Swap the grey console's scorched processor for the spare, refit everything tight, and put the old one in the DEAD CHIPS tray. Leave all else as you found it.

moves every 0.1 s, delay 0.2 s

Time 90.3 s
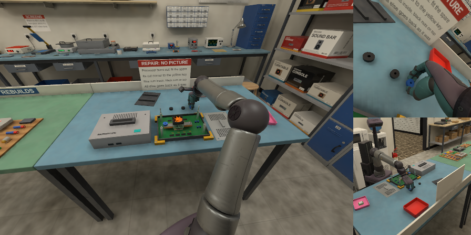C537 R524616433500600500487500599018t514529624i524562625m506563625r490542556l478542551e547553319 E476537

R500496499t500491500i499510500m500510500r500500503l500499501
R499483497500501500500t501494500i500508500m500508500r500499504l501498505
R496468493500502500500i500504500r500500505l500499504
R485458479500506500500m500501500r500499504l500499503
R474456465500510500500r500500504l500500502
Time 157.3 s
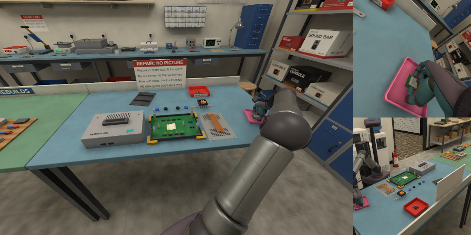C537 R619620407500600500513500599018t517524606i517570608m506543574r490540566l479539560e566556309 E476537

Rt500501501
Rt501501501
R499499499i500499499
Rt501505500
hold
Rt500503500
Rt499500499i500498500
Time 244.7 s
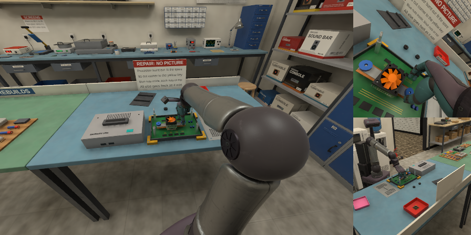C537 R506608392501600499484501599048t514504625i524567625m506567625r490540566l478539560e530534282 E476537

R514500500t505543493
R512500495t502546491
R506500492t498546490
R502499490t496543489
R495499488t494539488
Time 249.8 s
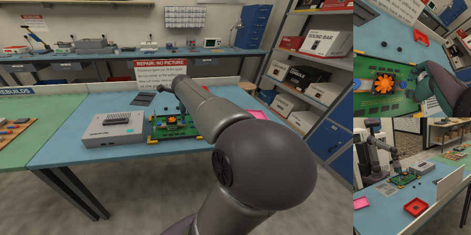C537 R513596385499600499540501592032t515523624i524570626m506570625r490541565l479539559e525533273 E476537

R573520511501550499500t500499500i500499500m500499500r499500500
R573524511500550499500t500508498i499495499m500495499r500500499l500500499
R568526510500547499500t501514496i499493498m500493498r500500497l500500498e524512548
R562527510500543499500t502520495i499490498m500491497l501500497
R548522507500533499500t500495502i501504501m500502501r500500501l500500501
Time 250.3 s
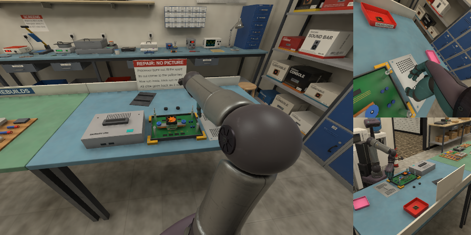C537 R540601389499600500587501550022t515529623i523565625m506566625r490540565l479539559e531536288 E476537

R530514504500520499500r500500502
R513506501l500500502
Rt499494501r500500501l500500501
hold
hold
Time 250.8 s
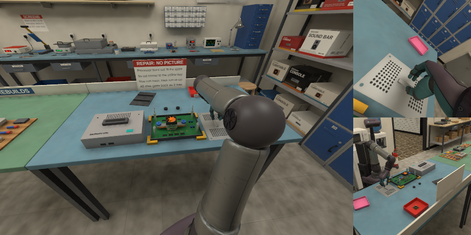C537 R554608392500600500599500517024t515528624i524567625m506567625r490540565l479539559e536539297 E476537

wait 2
R500500499500485500500
R501500499500469500500
R501499499500455500500
R500498498501450500500
R500499499501448500500
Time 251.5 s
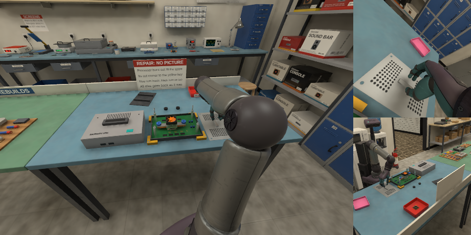C537 R554609392499600500594501534025t515527624i524567625m506567625r490540566l478539560e535537292 E476537

R500499499501448500500
R501499499501447500500
R501498500501447500500e512499484
R502498500501447500500
R502498500501448500500
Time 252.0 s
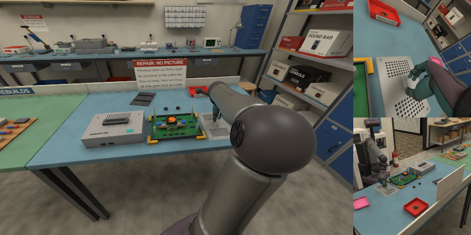C537 R554609391499600499550502586025t515527624i524567625m506567625r490540566l478539560e534535281 E476537

R501499500502448500500e547511499
R501499500501447500500
R501498500501447501500
R501498500501447501500
R500499499501447501500
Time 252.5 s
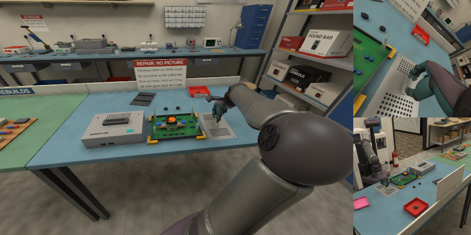C537 R554609392500600499483501598025t515527624i524567625m506567625r490540566l478539560e552539281 E476537

R501499499501447501500
R500500499501447500500
R501500500500447500500
R500500500500447500500
R500500500500447500500
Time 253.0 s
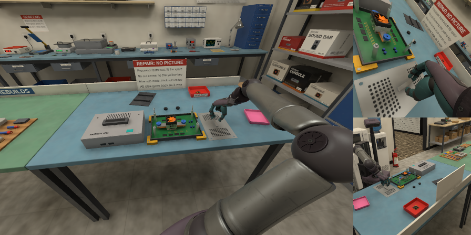C537 R554608392500600500422500563025t515527624i524567625m506567625r490540566l478539560e573553291 E476537

R500500499500448500500
R500500499499450500500
R500500499499464500500
R499500499499479500500
hold
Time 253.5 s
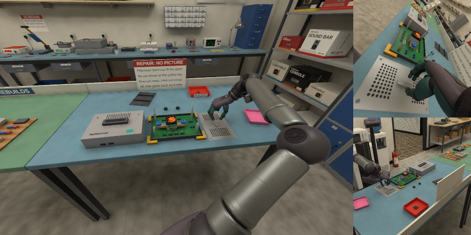C537 R555608392500600500400500498025t515527624i524567625m506567625r490540566l478539560e578567310 E476537

hold
hold
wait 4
R499499498
R498498498
hold
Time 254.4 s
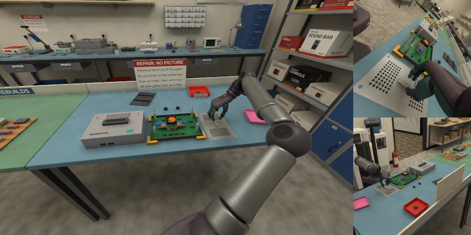C537 R554608392500600499401500486025t515527624i524567625m506567625r490540566l478539560e577568313 E476537

hold
hold
hold
R499508498
R499515498e507506498
R499519498
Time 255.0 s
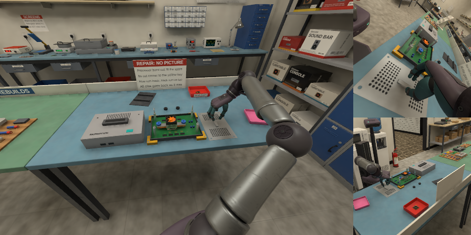C537 R554608392500600500401500486025t515527624i524567625m506567625r490540566l478539560e577568312 E476537

R499517499t500506500i500495500m500496500
R499513499
R499509499t500506500i500495500m500495500
Rt500505500i500495500m500495500
Rt500504500i500495500m500495500
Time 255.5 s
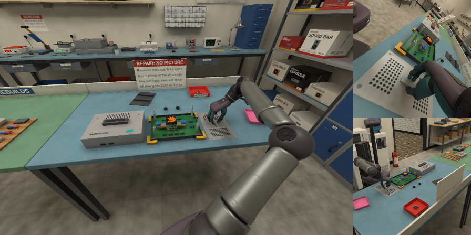C537 R554615391500600499401500486016t515532624i524563625m506563625r490540566l478539560e580570312 E476537

Rt500499500i500495500m500495500
Rt500503499i499499499m500499499
Rt501510496i499497498m500497498r500500498l501501499
Rt502518494i499495497m499495497r500500497l501500497
Rt502518494i499493498m499493497
R499499499i499492498r500500497l501500497
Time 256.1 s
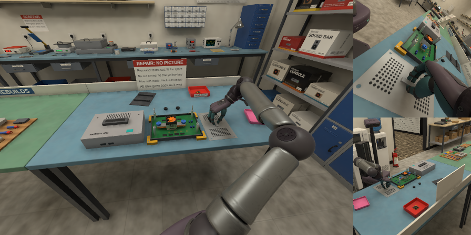C537 R554616391500600499401500486010t515534624i524560625m507560625r490540565l479539559e580570312 E476537

Rr500500497l501500497
hold
Ri498492497r500500497l500500498
hold
Rr500501497l500501498
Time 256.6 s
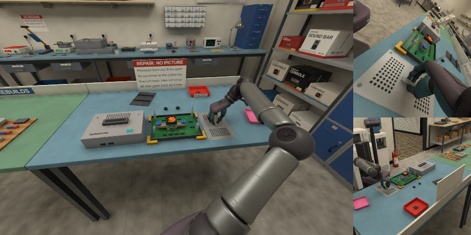C537 R554616392500600499401500486009t515535624i524559625m506559625r490540560l479539554e580570312 E476537

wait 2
Rt501508498i499496499m500496499
R500498499t501500500i500499500m500499500r500499501l500499501
Rt500498500i500502500m500502500
Rt500496500i500504500m500504500
Rt500494500i500507500m500507500r500500502l500500502
R499497499t500494500r500500502l500500503
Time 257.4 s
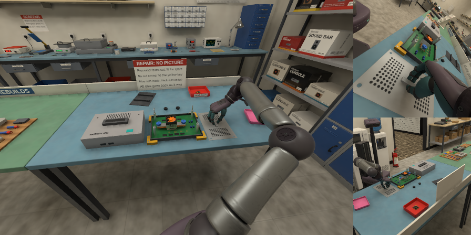C537 R554615392500600499401500486015t515532624i523562625m506562625r491539559l479539553e580570312 E476537

R499488498500502500500r499501504
R499478498500507500500r499501504
R499477498501520500500r500500502l500500502
R500482499501534500500r500500502
R500490499500544500500r500500502
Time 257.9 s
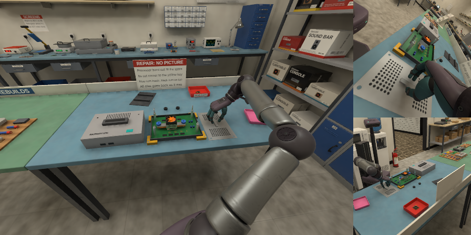C537 R554611391500600499400500493025t515527624i523567625m506567625r490540563l478539557e579567310 E476537

R500494499500550500500r500500502l501500502
R500497499500551500500r500500502
R500498499501552500500
R500499498501552500500l500500501
R499499499501552500500
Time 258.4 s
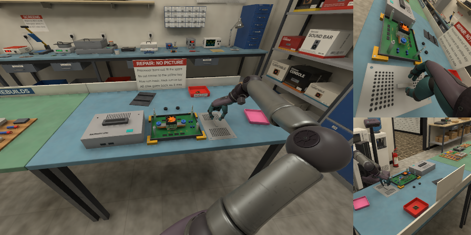C537 R554608392500600499415501553025t515527624i523567625m506567625r490540566l479539559e574554293 E476537

R499499499501552500500e446463469
R500500499501552500500
R501500499501552500500
R500500499501552500500
R499499499501552500500
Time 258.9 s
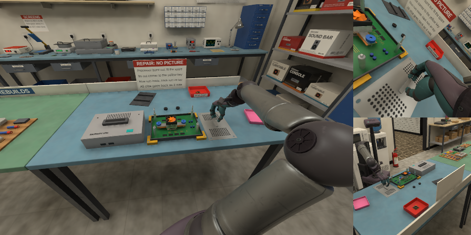C537 R554609392500600499470501595025t515527624i523567625m506567625r490540566l479539560e554540281 E476537

R499499499501552500500
R500498499501552500500
R500499500501552500500
R500499500501552499500
R500500500500552499500
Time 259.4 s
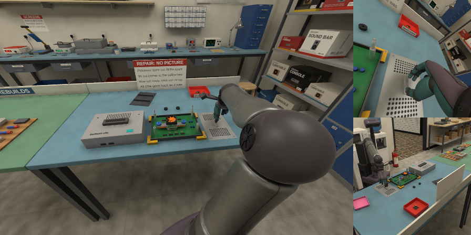C537 R554609391499600499538501592025t515527624i523567625m506567625r490540566l479539560e535535280 E476537

R501500501500553499500e504505528
R501500501500553499500
R501500501500553499500
R500501500500550499500
R500501499500537499500
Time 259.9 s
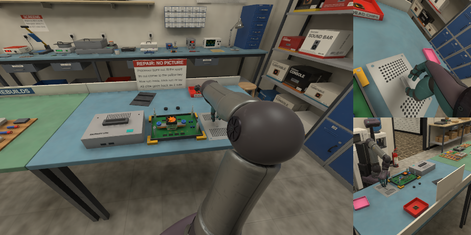C537 R554609392499600500589501546025t515527624i523567625m506567625r490540566l479539560e534536290 E476537

hold
R500500499500509500500
hold
hold
hold
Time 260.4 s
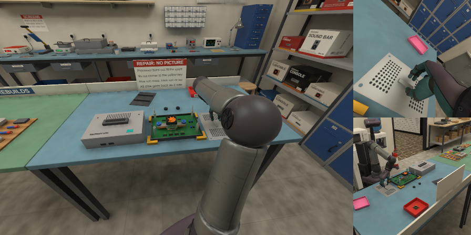C537 R554609392500600500599500515025t515527624i523567625m506567625r490540566l479539560e535539298 E476537

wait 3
R501500499
hold
hold
R501507499500501500500
R502513499
R502517499
R501515499500501500500t500504500i500495500m500495500
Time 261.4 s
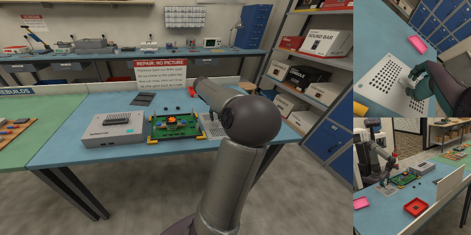C537 R554611392500600500599500514025t515527624i523567625m506567625r490540566l479539560e535539299 E476537

R500511499
R500507499t500504500i500495500m500495500e504502503
R500504499t500504500i500495500m500495500
Ri500495500m500495500
R501501499t500504500i500495500m500495500
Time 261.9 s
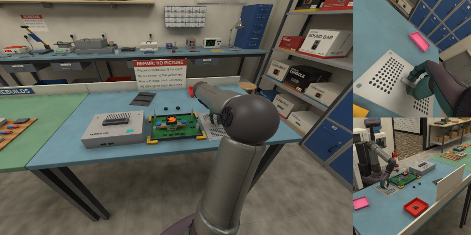C537 R554616392500600500599500514015t515531624i523561626m506561625r490540566l479539560e536540300 E476537

Rt500499500i500498500m500499500
Rt501506498i500497498m500498498r500500499l500500499
Rt501513496i499494498m500495497r500500497l501500497
Rt502518494i498492497m500493496
Rr500500497l501501497
Rm499492497r500500497l501501497
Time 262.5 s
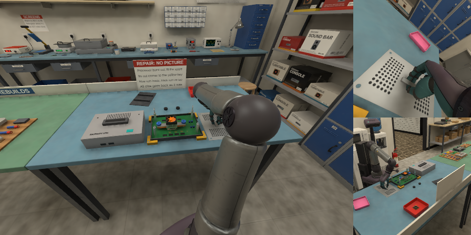C537 R554616392500600500599500513010t515533624i524558625m506558625r490540564l479539558e536540300 E476537

Ri499492497r500500497
Rr500500497l500500498
Rr500500497l500500498
hold
Rm500493497r500501498l500501498
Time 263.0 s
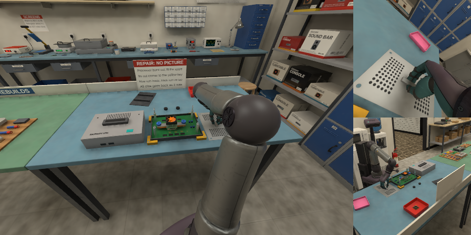C537 R554616392500600500599500513009t515534624i524558625m506558625r490540560l479540554e536540300 E476537

hold
hold
R500488499r499501499l500501499
R500477499
R500464499
R499456499r500501499
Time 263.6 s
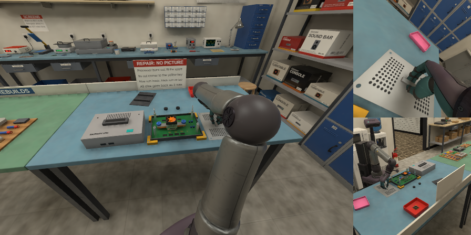C537 R554614392500600500599500514009t515534624i524558625m506558625r490541557l478541551e536540300 E476537

R494446498500496500500
R487439497500490500500
R474437495500479500500
R462441493500470500500
R450453492501460500500
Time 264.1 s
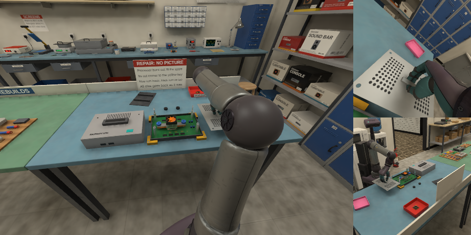C537 R551594391500600500598500522009t515534624i524558625m506558625r490542556l478542551e533537294 E476537

R443466491501455500500
R439480490501451500500
R437491490500450500500
R437499490500450500500
R437505491500450500500
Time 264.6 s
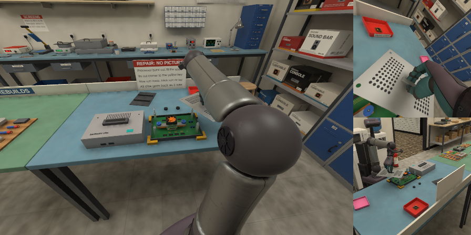C537 R527581388500600500564500577009t515534624i524558625m506558625r490542556l478542551e527534279 E476537

R437510491501450500500
R438514491501450501500
R443518491501454501500
R452519493501461501500
R468515495501474501500
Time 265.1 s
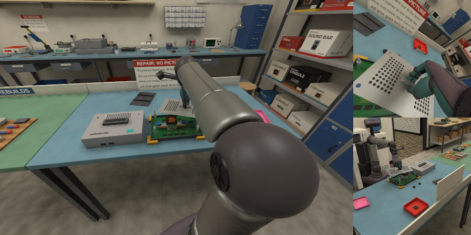C537 R505585385500600500509500600009t515534624i524558625m506558625r490542556l478542551e523533270 E476537

R483509497500486501500
hold
hold
hold
R501499500
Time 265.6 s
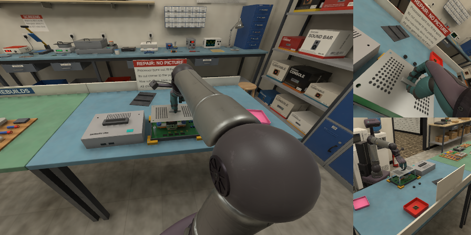C537 R497589383499600500486500599009t515534624i524558625m506558625r490542556l478542551e523533270 E476537

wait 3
R501500500502500499500
R501501500
R501503500503500499500
R500503500502500499500
R500504500
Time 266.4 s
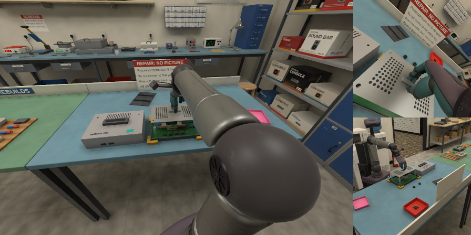C537 R497589384500600501486499599009t515534624i524558625m506558625r490542556l478542551e523533270 E476537

R500504500500499500500
R501503500500497500500
R501501500500496500500
R501500499500498500500
R501499499500502500500
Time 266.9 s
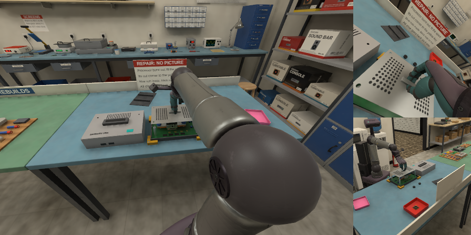C537 R497591384501600503485498599009t515534624i524558625m506558625r490542556l478542551e523533270 E476537

R501500499500505500500
R501500499500506500500
R500500499500503500500
R500500499500499500500
R500501500
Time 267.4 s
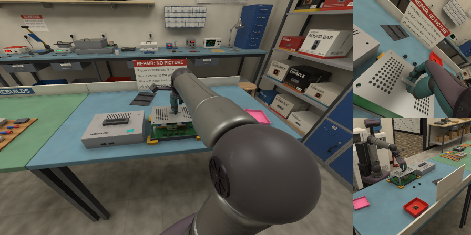C537 R497591384501600502488498599009t515534624i524558625m506558625r490542556l478542551e523533270 E476537

R501501500
R501501500
R501500499
hold
hold
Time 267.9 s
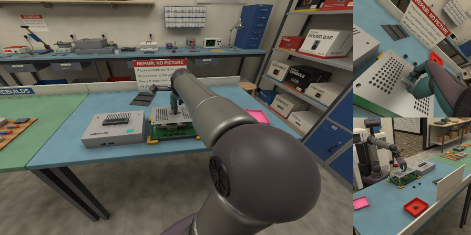C537 R497592384501600502486498599009t515534624i524558625m506558625r490542556l478542551e523533270 E476537

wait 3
R501500499
R501503499
R501505499
R501506500
R501507500
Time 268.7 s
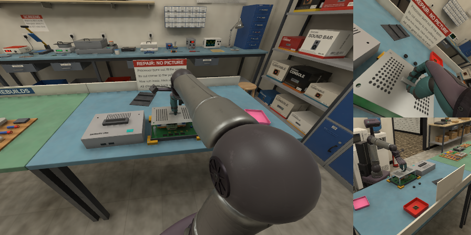C537 R497593384501600502486498599009t515534624i524558625m506558625r490542556l478542551e523533270 E476537

R501507500
R500507499
R500506499
R500506499
R501507499
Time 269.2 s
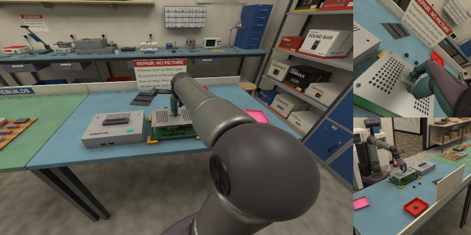C537 R497596384501600502486498599009t515534624i524558625m506558625r490542556l478542551e523533270 E476537

R501507500
R501507500
R501505500
R501503499
hold
